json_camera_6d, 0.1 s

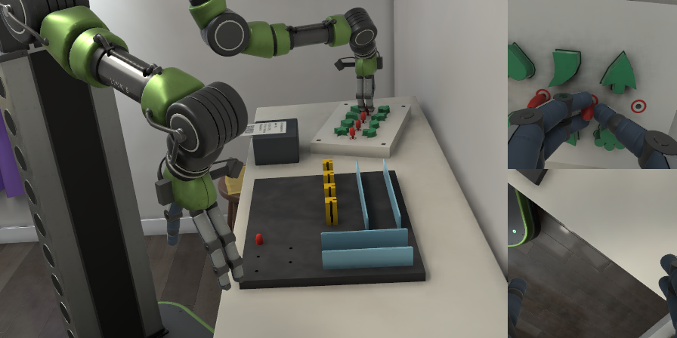R -77 123 894, 10 90 43, 63 28 -73, 126, tips 0 -75 146, 12 74 147, -12 74 147. L 310 -173 1701, 10 92 37, 38 -38 84, 1, tips 0 9 145, 12 -9 147, -12 -9 147. Base. Camera 656, -11 -90 -42
{"right": {"position": [-0.077, 0.123, 0.894], "rotation": [0.774, -0.341, 0.534, 0.625, 0.275, -0.730], "gripper": 0.126, "thumb": [0.000, -0.075, 0.146], "index": [0.012, 0.074, 0.147], "middle": [-0.012, 0.074, 0.147]}, "left": {"position": [0.310, -0.173, 1.701], "rotation": [-0.919, -0.062, 0.390, 0.383, -0.380, 0.842], "gripper": 0.001, "thumb": [0.000, 0.009, 0.145], "index": [0.012, -0.009, 0.147], "middle": [-0.012, -0.009, 0.147]}, "base": [0.000, 0.000, 0.000]}

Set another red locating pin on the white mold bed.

{"right": {"position": [-0.077, 0.123, 0.894], "rotation": [0.774, -0.341, 0.534, 0.625, 0.275, -0.730], "gripper": 0.126, "thumb": [0.000, -0.075, 0.146], "index": [0.012, 0.074, 0.147], "middle": [-0.012, 0.074, 0.147]}, "left": {"position": [0.311, -0.168, 1.705], "rotation": [-0.919, -0.061, 0.390, 0.383, -0.380, 0.842], "gripper": 0.000, "thumb": [0.000, 0.002, 0.142], "index": [0.012, -0.003, 0.144], "middle": [-0.012, -0.003, 0.144]}, "base": [0.000, 0.000, 0.000]}
